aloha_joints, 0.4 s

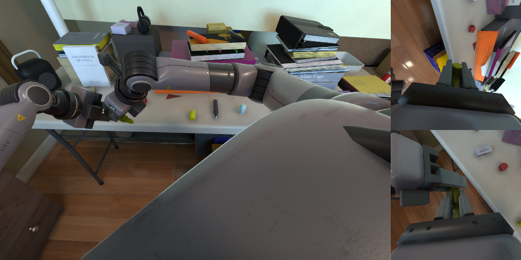R joints 66 40 -66 109 -132 75 44, 539 -144 157, 60 20 -77, 33 -94 1, 20. L joints 69 -7 -60 50 -108 59 63, 579 -139 136, 22 -66 -72, 24 -68 70, 22. Torso joints 304. Camera 117 -54 488, 50 -46 -73, -68 -73 0
[1.211, -0.114, -1.046, 0.874, -1.883, 1.028, 1.102, 0.23, 1.156, 0.701, -1.144, 1.908, -2.302, 1.314, 0.777, 0.21, 0.304]

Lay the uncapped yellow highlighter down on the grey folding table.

[1.212, -0.115, -1.046, 0.874, -1.883, 1.027, 1.103, 0.53, 1.156, 0.702, -1.144, 1.912, -2.300, 1.314, 0.777, 0.00, 0.304]
